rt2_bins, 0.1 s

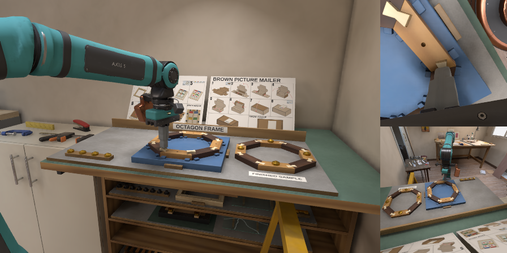R 493 -57 76, 0 0 -100, -98 20 0, 0. Base. Camera -138 -460 338, 87 42 -26, 44 -90 1

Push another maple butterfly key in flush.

0 127 128 124 128 128 128 255 128 128 128
